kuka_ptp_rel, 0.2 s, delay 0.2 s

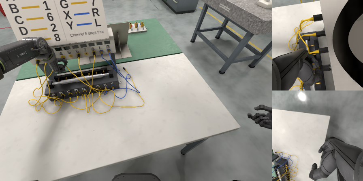R joints 31 106 -68 97 157 -55 66, 358 -439 235, 36 92 -16, 1 -17 -98, 23, tips 14 15 90, 14 64 92, 6 37 63, -8 34 55, -18 33 50. L joints 87 43 -111 47 -72 55 -43, 681 393 184, 65 -46 -61, 38 -50 78, 0, tips 11 -31 91, 16 -43 92, 6 -38 52, -8 -36 47, -19 -36 42. Torso joints 860. Base. Head 0 53. Camera 127 -1 672, 61 0 -80, 0 -100 0

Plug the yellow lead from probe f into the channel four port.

R: PTP_REL {A1 -0.01, A2 -0.05, A3 0.04, A4 -0.05, A5 -0.03, A6 -0.02, A7 0.04}
R: GRIP(23.5)
L: PTP_REL {A1 0.84, A2 0.71, A3 -0.10, A4 1.05, A5 -0.31, A6 0.50, A7 0.40}
